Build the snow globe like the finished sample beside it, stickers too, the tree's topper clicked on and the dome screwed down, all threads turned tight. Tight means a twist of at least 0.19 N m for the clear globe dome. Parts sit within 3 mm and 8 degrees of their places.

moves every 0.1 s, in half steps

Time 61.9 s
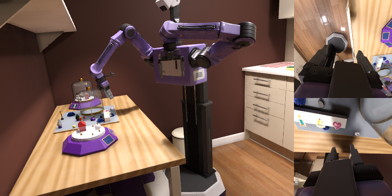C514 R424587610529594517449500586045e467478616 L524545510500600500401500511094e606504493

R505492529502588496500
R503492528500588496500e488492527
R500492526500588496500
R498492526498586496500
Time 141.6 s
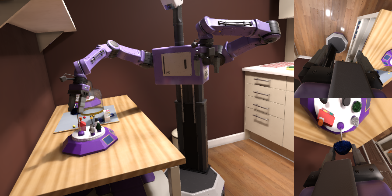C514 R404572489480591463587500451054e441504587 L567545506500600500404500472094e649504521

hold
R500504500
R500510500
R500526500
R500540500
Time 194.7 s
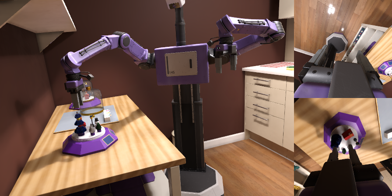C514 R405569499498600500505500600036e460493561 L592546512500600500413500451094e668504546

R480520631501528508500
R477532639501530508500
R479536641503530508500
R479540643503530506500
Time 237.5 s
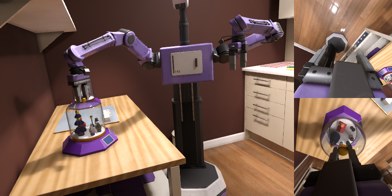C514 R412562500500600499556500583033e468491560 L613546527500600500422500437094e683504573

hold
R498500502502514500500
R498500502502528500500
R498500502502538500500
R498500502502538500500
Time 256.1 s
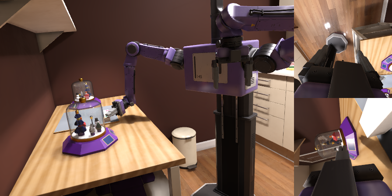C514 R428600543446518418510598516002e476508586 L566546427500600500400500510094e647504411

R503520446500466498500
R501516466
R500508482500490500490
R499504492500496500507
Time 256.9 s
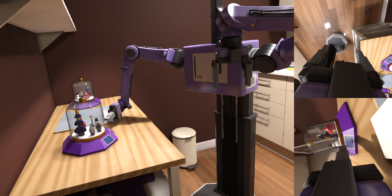C514 R428603536460519410508598517001e474512582 L566546427500600500400500510094e647504411

hold
hold
hold
R500500498
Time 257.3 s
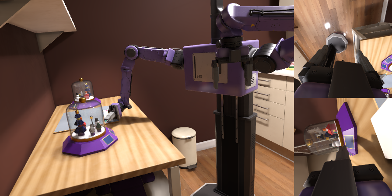C514 R428603536460519410508598517001e474512582 L566546427500600500400500510094e647504411

R499502494
R495504486
R492508479
R488512473
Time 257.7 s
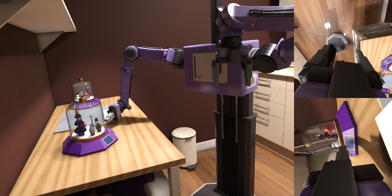C514 R427604534460519410508598517001e474513581 L566546427500600500400500510094e647504411

R489512471502502500500e495514489
R490510477
R493506485
hold
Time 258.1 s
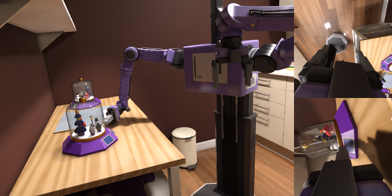C514 R425605530459519411508598517001e473515580 L566546427500600500400500510094e647504411

R498500496500500500500
R500500498
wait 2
R500502496
R499504494
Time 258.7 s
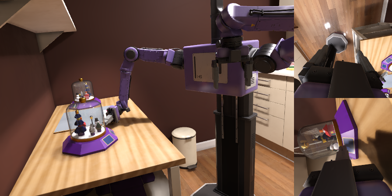C514 R425605529459519411508598517001e473515579 L566546427500600500400500510094e647504411

R497506492
R497508494
R497510494502500498500
R498514496504500496500
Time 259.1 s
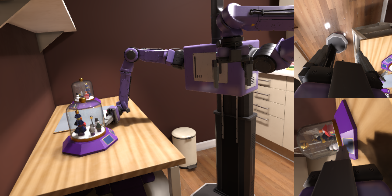C514 R425606529459519411508598517001e473516579 L566545428500600500400500510094e647504411

R498518496511498495500
R498520496517498493500
R498522496519498492509
R498522496521500490509
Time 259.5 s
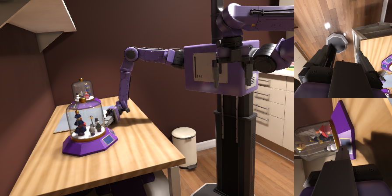C514 R425608529460526412510597524005e473515577 L566546428500600500400500510094e647504411

R497520494523500490509
R497514494523500490509
R499512494527500486509
R499512494533500485509
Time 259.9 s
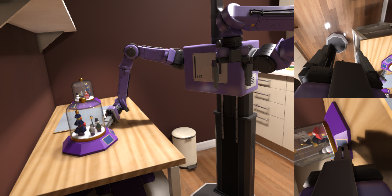C514 R425611529462540416517592536009e473511571 L566545428500600500400500510094e647504411

R499514494540500482509
R497512494542500482509
R495512491542500482509
R493508491537500485497
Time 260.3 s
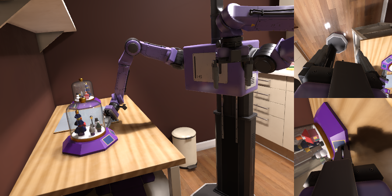C514 R425613528468561428525579556007e476504559 L566546427500600500400500510094e647504411

R495506491525500490500
R493504489
hold
hold
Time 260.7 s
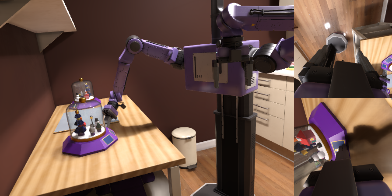C514 R425613529470568433528573562001e479502553 L566545428500600500400500510094e647504411

R495504491500500500500
hold
hold
R498502498500500500500
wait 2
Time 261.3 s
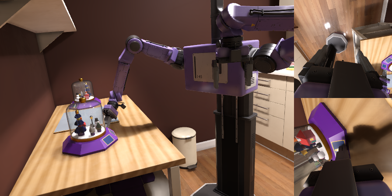C514 R425613529470568433528573562001e479501553 L566545427500600500400500510094e647504411

hold
hold
R496504496
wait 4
R498500498
R500490504498500502500
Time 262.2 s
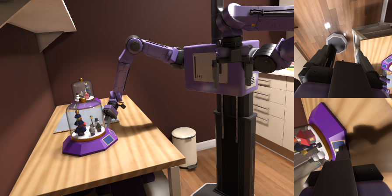C514 R425613529470568433528573562001e479501553 L566545427500600500400500510094e647504411

R501478510496500502540
R506464521492500503540
R510454525490500503540
R510460523490500503514
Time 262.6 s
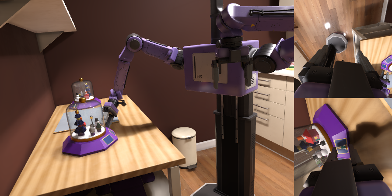C514 R426608531469566431527576560044e480498556 L566546427500600500400500510094e647504411

R507472517
R503486508496500502500
hold
R500498500
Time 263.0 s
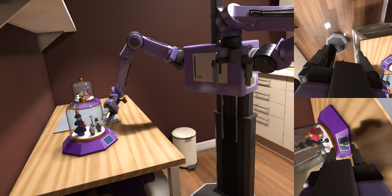C514 R426605533468563429526578557050e480496558 L566546427500600500400500510094e647504411

hold
hold
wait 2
R502498502500500500469
R501496508500502502500
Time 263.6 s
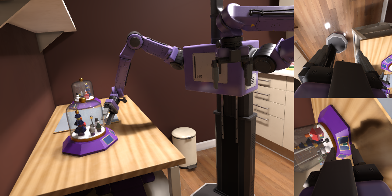C514 R427605533468563429526578557049e481496558 L566546427500600500400500510094e647504411

R504490524496508502500
R504482543494516503500
R506474571487526507500
R507466595483534511500
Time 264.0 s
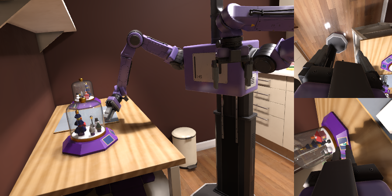C514 R427602539462560430528580553019e481493562 L566546427500600500400500510094e647504411

R509462619481542512500
R510464631478548516500
R511470640478552518500
R511480644480552520500
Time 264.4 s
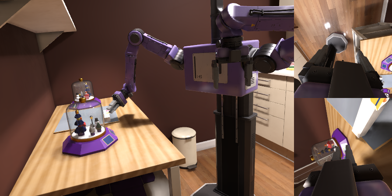C514 R429596562437546437533589533019e483491576 L566546427500600500400500510094e647504411

R511490648482554522500
R512498652484554523500
R515504650486554525500
R513506648488552525500
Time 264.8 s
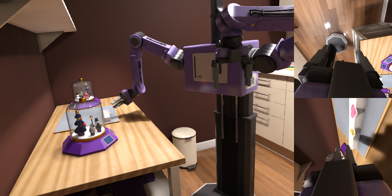C514 R431595586416532456528595515019e484495591 L566546427500600500400500510094e647504411

R508510631490546523500
R504512611492540519500
R499514578495530516500
R493514550497520510500
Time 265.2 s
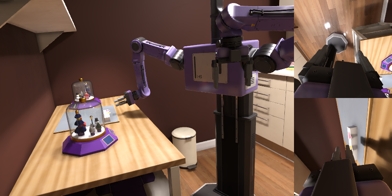C514 R431597603406521473520598506019e484502601 L566546427500600500400500510094e647504411

R494512526
R493508511
hold
hold
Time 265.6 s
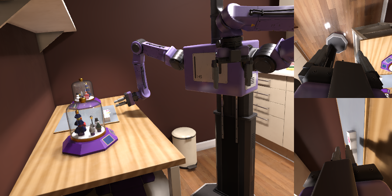C514 R430598605405519476519598505019e485505604 L566546427500600500400500510094e647504411

hold
R498502500
R494508497500500502500
R486518497
R476530496500498502500e505532529
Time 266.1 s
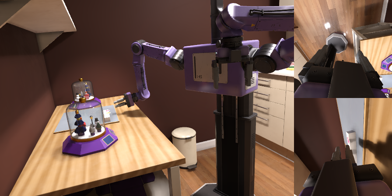C514 R429600605405519476518598505019e485506605 L566546427500600500400500510094e647504411

R466538495500498502500
R459540492
R459532490
R461522490
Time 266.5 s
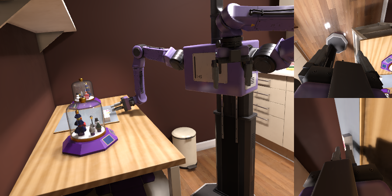C514 R422606604405517475517598505019e485513610 L566546427500600500400500510094e647504411

R467512491500500500500
R475506492
R482502494
R490500497
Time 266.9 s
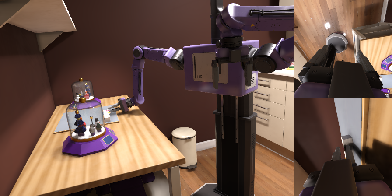C514 R418607603405517475517598505019e486515611 L566546427500600500400500510094e647504411

hold
hold
hold
R500498500500500500497
hold
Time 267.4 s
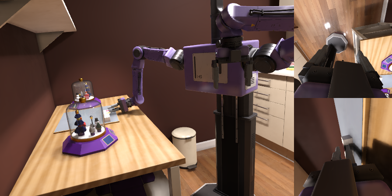C514 R418607602405517475517598505019e486515611 L566546427500600500400500510094e647504411

R500500500500500500497
hold
R500500500500500500497
hold
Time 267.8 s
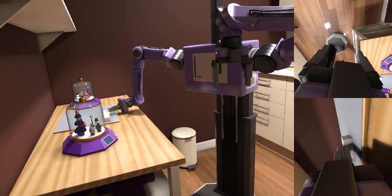C514 R418607603405517475517598505010e486515611 L566546427500600500400500510094e647504411

R500500500500500500497
hold
R500500500500500500497
hold
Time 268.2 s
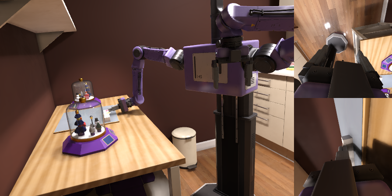C514 R418607603405517475517598505001e486515611 L566546427500600500400500510094e647504411

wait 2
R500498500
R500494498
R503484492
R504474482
